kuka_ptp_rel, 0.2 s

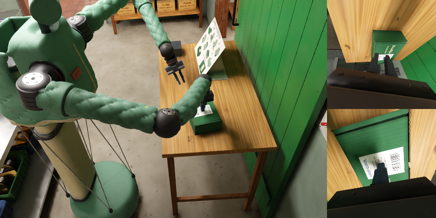R joints 81 9 -106 84 82 -72 -31, 750 162 96, 0 0 -100, -95 -32 0, 0. L joints 99 73 -128 130 54 -34 -5, 616 308 182, 43 -38 -82, 90 30 33, 18. Torso joints 853. Base. Camera 749 -1006 1263, -14 70 -70, 99 13 -7

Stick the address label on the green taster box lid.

R: PTP_REL {A1 0.55, A2 0.44, A3 0.00, A4 1.23, A5 0.18, A6 -0.19, A7 0.67}
L: PTP_REL {A1 -0.45, A2 3.32, A3 2.89, A4 -1.63, A5 13.86, A6 -1.69, A7 -12.27}
